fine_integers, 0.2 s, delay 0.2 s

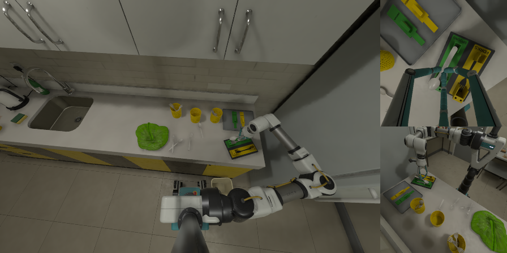R 468 -402 91, 18 -2 -98, -97 -17 -18, 4, tips 0 -13 200, 5 4 200, -5 4 199. Base. Camera 60 -11 1005, 49 0 -87, 0 -100 -1
46775,-40218,9150,-23145,19593,-2345,434,0,-1269,19983,511,393,19951,-537,379,19927,0,0,0

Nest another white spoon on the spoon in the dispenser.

46249,-41808,7137,-24299,18677,1375,0,0,-569,19683,110,-307,19651,-237,-21,19727,6,-2,-2
